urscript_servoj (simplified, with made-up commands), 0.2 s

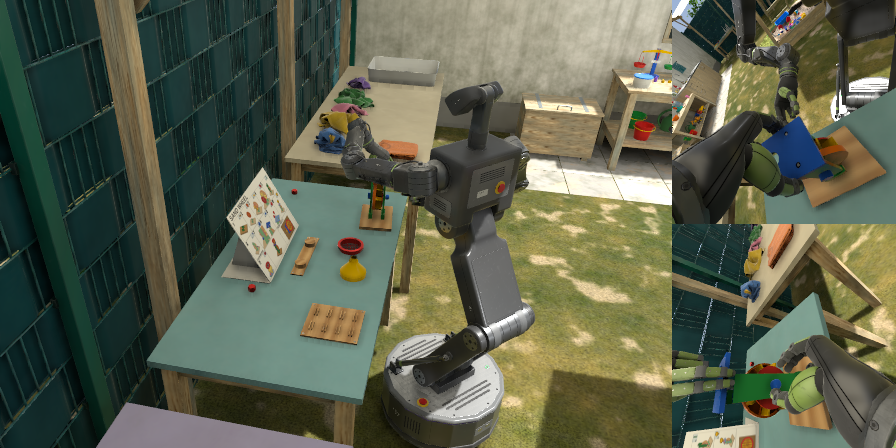R joints 26 43 -79 124 141 61 20, 427 -56 146, 65 76 0, 66 -56 -50, 33, tips 15 23 124, 24 71 126, 7 71 125, -10 40 66, -22 39 59. L joints 78 12 -69 56 -73 95 93, 512 22 219, 2 -1 -100, 65 76 1, 78, tips 15 -2 124, 23 -95 126, 6 -95 125, -10 -43 56, -22 -42 50. Torso joints 463. Base. Camera -1195 1392 1282, 71 -48 -52, -55 -84 2
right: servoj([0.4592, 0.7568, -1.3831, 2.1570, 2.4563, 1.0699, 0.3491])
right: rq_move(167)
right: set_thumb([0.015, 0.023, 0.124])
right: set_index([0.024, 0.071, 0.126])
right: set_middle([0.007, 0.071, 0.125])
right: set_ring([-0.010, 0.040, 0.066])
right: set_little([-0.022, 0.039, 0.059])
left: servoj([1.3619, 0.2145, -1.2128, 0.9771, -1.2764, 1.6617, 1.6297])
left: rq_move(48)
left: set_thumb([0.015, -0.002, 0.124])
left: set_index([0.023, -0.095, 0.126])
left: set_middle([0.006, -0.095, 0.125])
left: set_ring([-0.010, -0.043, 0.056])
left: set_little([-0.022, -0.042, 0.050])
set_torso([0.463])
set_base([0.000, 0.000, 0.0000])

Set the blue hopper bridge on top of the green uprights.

left: servoj([1.3493, 0.2155, -1.2168, 0.9756, -1.2819, 1.6522, 1.6200])
left: rq_move(87)
left: set_thumb([0.016, -0.026, 0.123])
left: set_index([0.023, -0.084, 0.127])
left: set_middle([0.007, -0.083, 0.125])
left: set_ring([-0.010, -0.044, 0.055])
left: set_little([-0.021, -0.041, 0.051])
set_base([0.000, 0.000, 0.0001])
